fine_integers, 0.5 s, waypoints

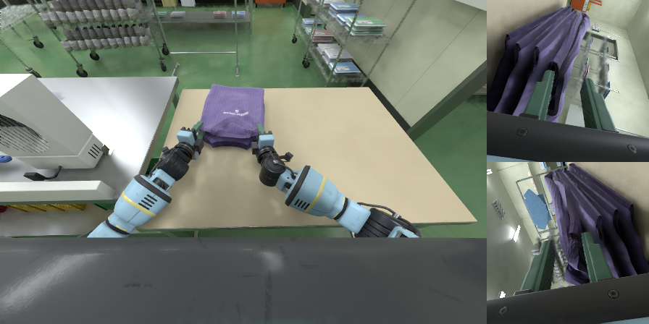R 636 -62 883, 98 12 -14, -14 1 -99, 33. L 647 168 886, 96 -24 -14, 15 1 99, 32. Base. Head 0 55. Camera 163 0 1348, 57 0 -82, 0 -100 0
63563,-6222,88280,-13503,12321,-10309,3275,64723,16837,88635,13961,11431,9348,3248,0,0,0,0,9608

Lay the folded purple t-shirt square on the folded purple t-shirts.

60477,-7803,87987,-13771,12581,-10141,3379,62013,18404,88700,14034,11515,9285,3248,-6,0,0,0,9601
